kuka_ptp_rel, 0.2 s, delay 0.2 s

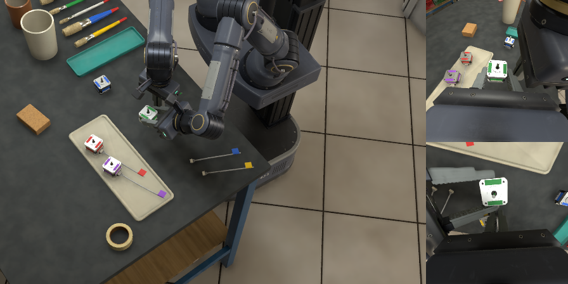R joints -34 68 39 40 133 -96 34, 487 183 980, 0 0 -100, 41 -91 0, 5. L joints -27 41 -70 92 76 89 55, 531 216 993, 33 -76 -56, -92 -40 0, 42. Torso joints 443. Camera 997 1078 2484, -33 -40 -85, -84 53 7

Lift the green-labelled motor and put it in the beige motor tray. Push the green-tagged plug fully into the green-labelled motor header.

R: PTP_REL {A1 -0.25, A2 0.63, A3 -0.18, A4 -1.36, A5 -0.41, A6 -0.03, A7 -0.98}
R: GRIP(0.2)
L: GRIP(31.7)
